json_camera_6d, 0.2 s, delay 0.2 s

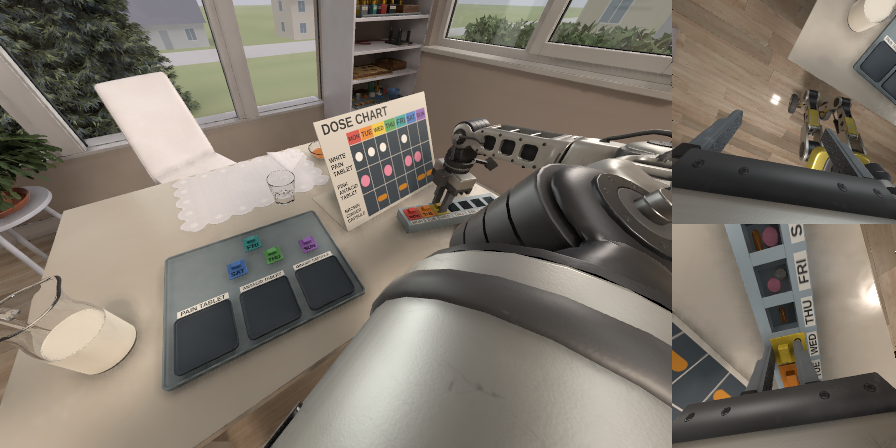R 307 -59 661, 0 70 71, 24 69 -68, 26. L -360 238 -57, 0 70 72, 67 -53 52, 110. Base. Head -48 46. Camera 1233, 0 -70 -72
{"right": {"position": [0.307, -0.059, 0.661], "rotation": [0.971, -0.169, 0.171, 0.240, 0.693, -0.679], "gripper": 0.026}, "left": {"position": [-0.360, 0.238, -0.057], "rotation": [-0.744, -0.480, 0.465, 0.668, -0.534, 0.518], "gripper": 0.110}, "base": [0.000, 0.000, 0.000], "head": [-0.839, 0.800]}

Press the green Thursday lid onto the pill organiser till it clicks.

{"right": {"position": [0.277, -0.064, 0.632], "rotation": [0.968, -0.177, 0.180, 0.253, 0.691, -0.677], "gripper": 0.026}, "left": {"position": [-0.360, 0.238, -0.057], "rotation": [-0.744, -0.480, 0.465, 0.668, -0.534, 0.518], "gripper": 0.110}, "base": [0.000, 0.000, 0.000], "head": [-0.839, 0.800]}
